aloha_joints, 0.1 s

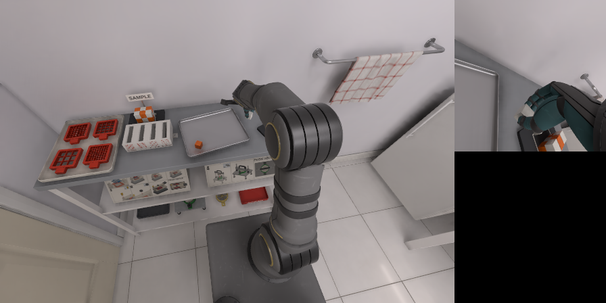R joints -6 16 -5 105 -43 31 66, 556 -46 88, 6 -5 -100, 84 -54 8, 18, tips 13 24 104, 17 55 105, 3 55 105. Torso joints 533. Base. Camera 12 146 596, 58 -11 -81, -18 -98 0
[-0.107, 0.280, -0.094, 1.827, -0.759, 0.538, 1.153, 0.23, 0.013, 0.024, 0.104, 0.017, 0.055, 0.105, 0.003, 0.055, 0.105, 0.533, 0.000, 0.000, 0.000]

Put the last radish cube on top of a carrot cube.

[0.256, 0.292, 0.134, 1.805, -0.386, 0.346, 0.450, 0.05, 0.014, 0.037, 0.100, 0.017, 0.048, 0.103, 0.003, 0.051, 0.103, 0.533, 0.000, 0.000, 0.000]
